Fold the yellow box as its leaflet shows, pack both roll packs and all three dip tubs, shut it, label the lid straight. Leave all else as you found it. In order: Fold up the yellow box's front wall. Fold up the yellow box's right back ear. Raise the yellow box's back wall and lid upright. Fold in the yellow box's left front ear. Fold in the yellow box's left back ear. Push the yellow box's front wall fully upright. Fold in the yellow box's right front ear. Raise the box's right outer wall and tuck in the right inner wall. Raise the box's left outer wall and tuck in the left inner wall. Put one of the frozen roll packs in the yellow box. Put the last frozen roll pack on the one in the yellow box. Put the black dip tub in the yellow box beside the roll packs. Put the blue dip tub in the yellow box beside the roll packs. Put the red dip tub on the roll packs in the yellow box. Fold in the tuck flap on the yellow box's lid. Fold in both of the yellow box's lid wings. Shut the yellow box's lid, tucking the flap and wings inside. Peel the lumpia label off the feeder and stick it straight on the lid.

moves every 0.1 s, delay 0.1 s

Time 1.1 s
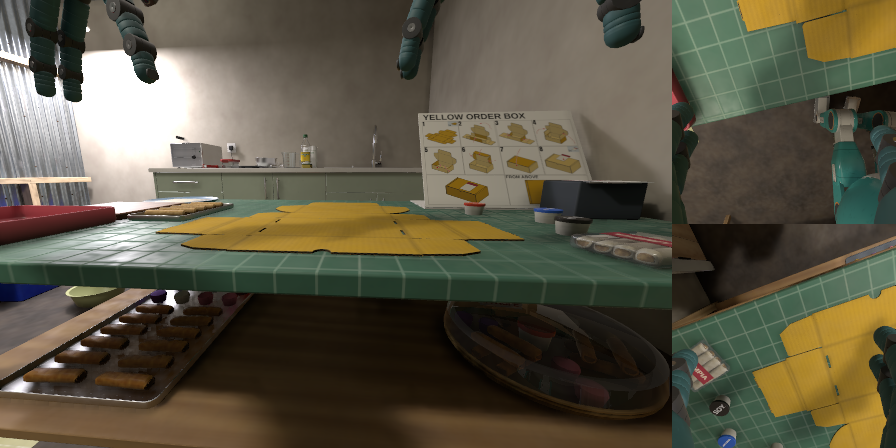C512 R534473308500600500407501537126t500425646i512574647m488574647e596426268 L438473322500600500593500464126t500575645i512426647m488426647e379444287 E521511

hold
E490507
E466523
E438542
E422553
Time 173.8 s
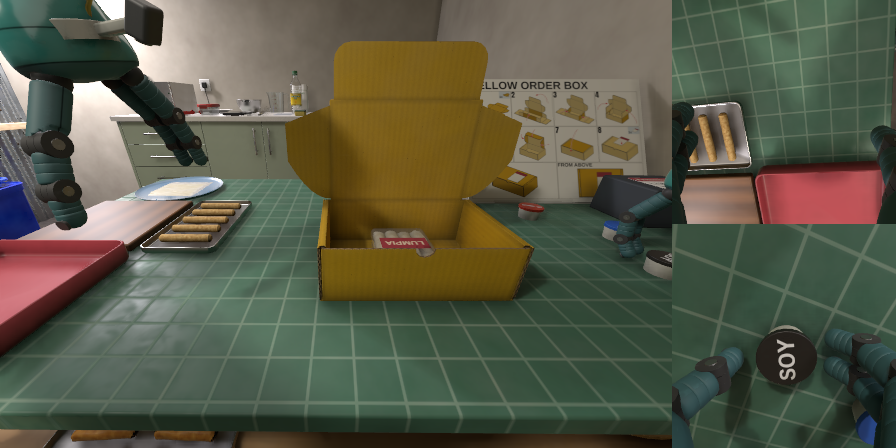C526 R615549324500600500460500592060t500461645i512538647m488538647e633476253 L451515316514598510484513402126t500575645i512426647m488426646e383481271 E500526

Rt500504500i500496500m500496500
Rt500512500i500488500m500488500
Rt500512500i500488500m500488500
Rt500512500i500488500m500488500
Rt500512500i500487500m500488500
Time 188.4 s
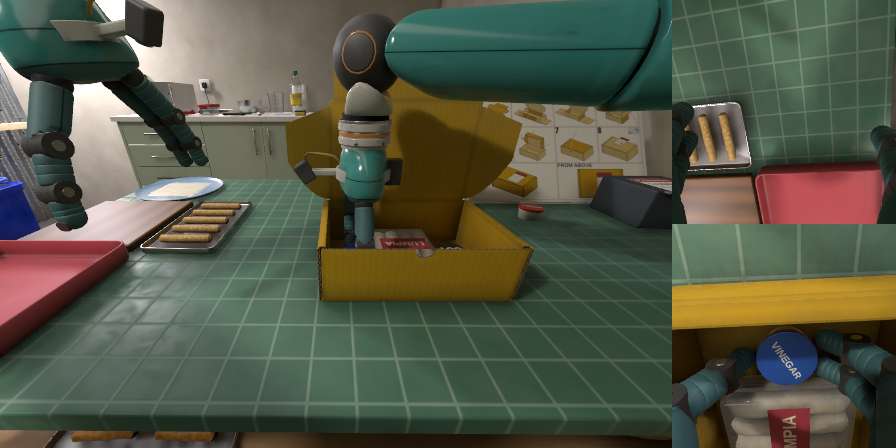C526 R508548327500600500499500600047t500468645i512532647m488532646e575490294 L451515316514598510484513402126t500575645i512426647m488426646e383481271 E500526

hold
hold
R500485500
R500469500e503482505
R500455500e503475506
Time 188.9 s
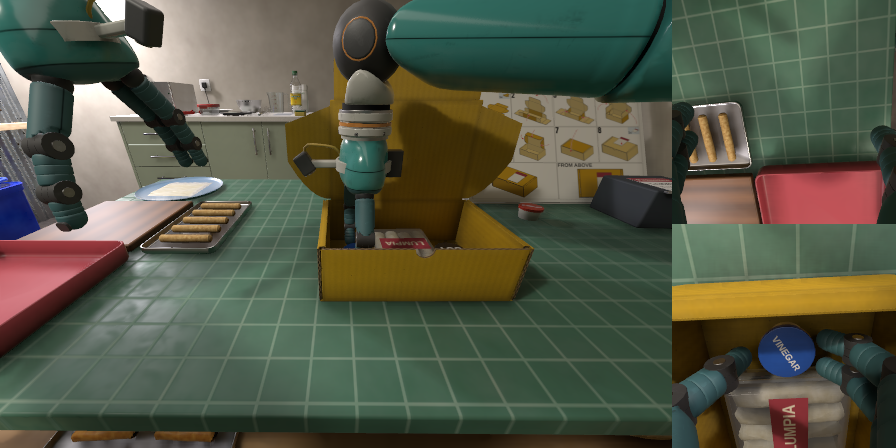C526 R508541327500600500499500600048t500467646i512532647m488532646e575486295 L451515316514598510484513402126t500575645i512426647m488426646e383481271 E500526

R503449500t500496500i500504500m500504501e503473505
R515455500500499500500t500494500i500506500m500506501
R530469501500498499500
R546485502500497498500
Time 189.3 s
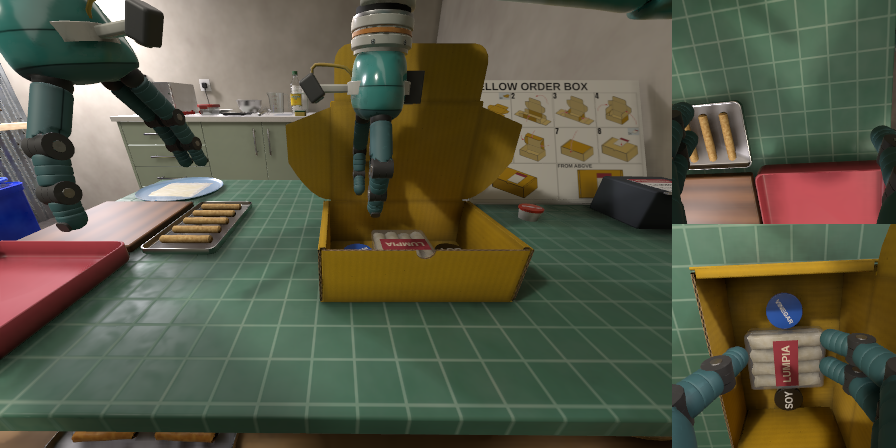C526 R515523328501600501498499600057t500462646i512536647m488536647e581476296 L451516316514598510484513402126t500575645i512426647m488426646e383481271 E500526

R558495503500496498500
R562500503500496498500
R562500503500496497500
R562500504500496497500
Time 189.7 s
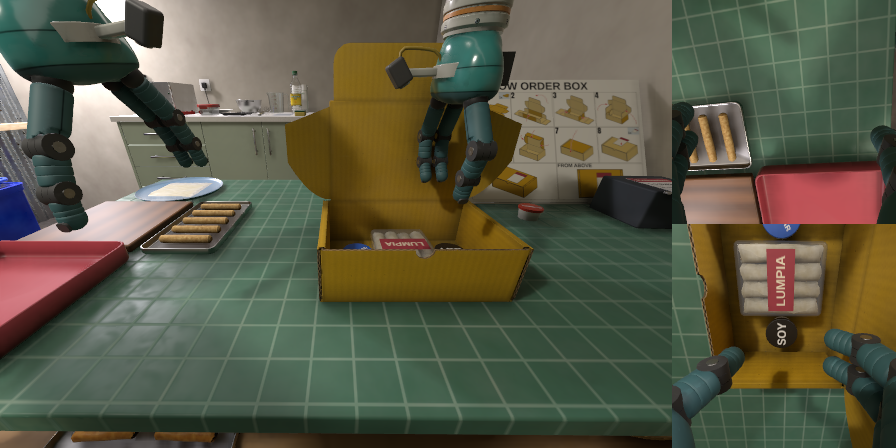C526 R542521329504600501492499600059t500461646i512538647m488538647e601474287 L451515316514598510484513402126t500575645i512426647m488426646e383481271 E500526

R563500504500496498500e539490474
R561500503500496498500e535488473
R562500503500496497500
R557501508501495497500
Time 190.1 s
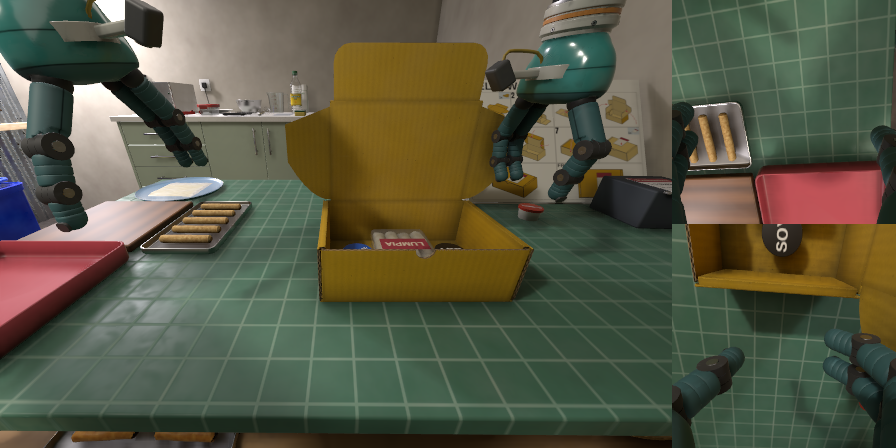C526 R569521331507600502485499599059t500461646i512538647m488538647e616470276 L451515316514598510484513402126t500575645i512426647m488426646e383481271 E500526

R550503515501494497500
R537504528501493496500
R523506540501492495500
R510508552501490494500
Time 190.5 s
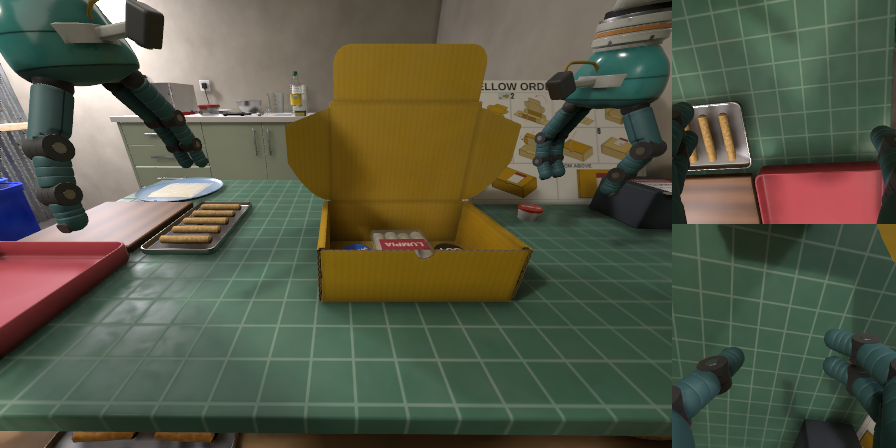C526 R587524342512599504475499597059t500461646i512538647m488538647e617470276 L451516316514598510484513402126t500575645i512426647m488426646e383482271 E500526

R504510558502489493500
R507515553502491494500
R515519544502493496500
R520520531
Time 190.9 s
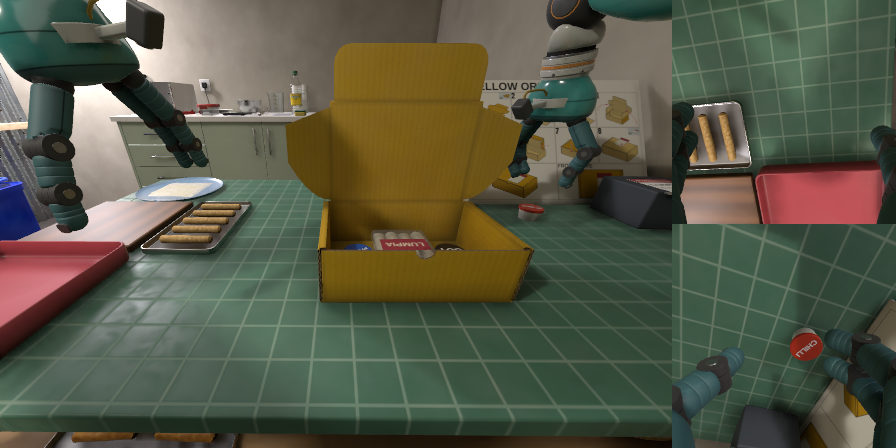C526 R592530365518598507462500592059t500461646i512538647m488538647e599473288 L451516316514598510484513402126t500575645i512426647m488426646e383481271 E500526

R520518518
R512511509
R503504503501500499500
R500500501
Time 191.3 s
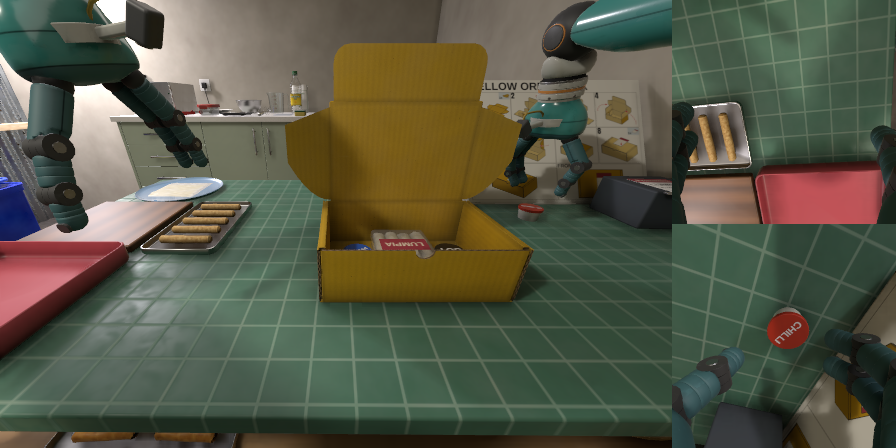C526 R597535370519598508461500592059t500461646i512538647m488538647e594474291 L451516316514598510484513402126t500575645i512426647m488426646e383481271 E500526

hold
R500502500
R501512501
R503522503
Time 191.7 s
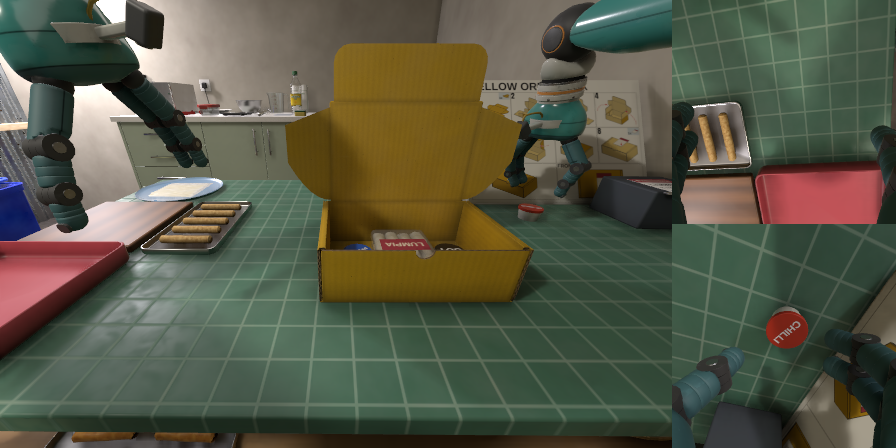C526 R597537370519598508461500592059t500461646i512538647m488538647e594475291 L451516316514598510484513402126t500575645i512426647m488426646e383481271 E500526

R504526503
R504525503
R504520502
R503513501
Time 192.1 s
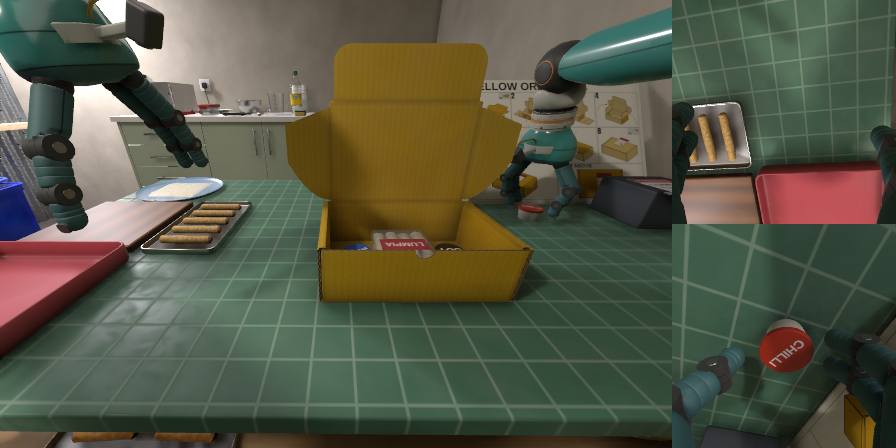C526 R599548371519598508461500592059t500461646i512538647m488538647e588480292 L451516316514598510484513402126t500575645i512426647m488426646e383481271 E500526

hold
hold
R500500500
Rt500504500i500496500m500495500
Rt500512500i500488500m500488500
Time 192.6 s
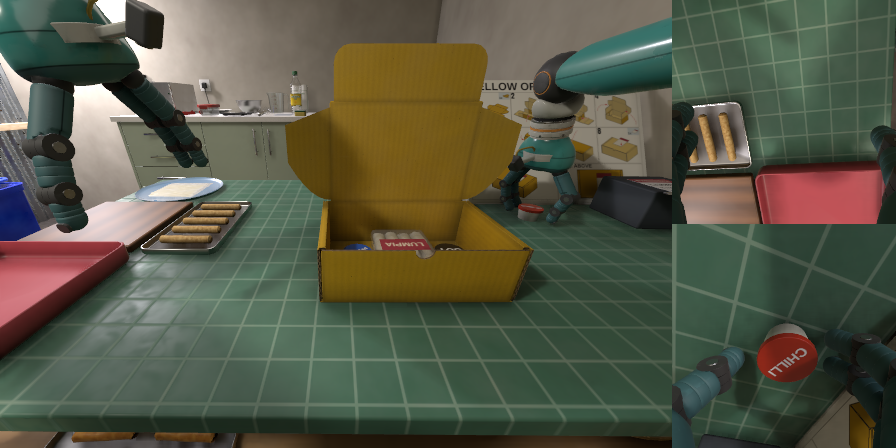C526 R600549371519598508461500592059t500461646i512538647m488538647e588481292 L451516316514598510484513402126t500575645i512426647m488426646e383481271 E500526

Rt500512500i500488500m500488500
Rt500513500i500488500m500487500
Rt500512500i500487500m500488500
Rt500504499i500497499m500496499
